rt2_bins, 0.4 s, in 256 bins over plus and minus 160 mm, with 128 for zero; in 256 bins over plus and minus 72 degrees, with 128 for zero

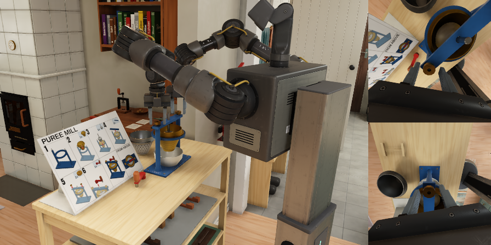R 578 -38 247, 0 0 -100, -86 -52 0, 48. L 523 138 246, 0 0 -100, -66 -75 0, 48. Base. Camera -493 978 680, 68 -67 -32, -70 -72 1

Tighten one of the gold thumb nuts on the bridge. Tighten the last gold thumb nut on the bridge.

0 128 128 128 128 128 92 214 128 127 128 128 128 92 214 128 128 128
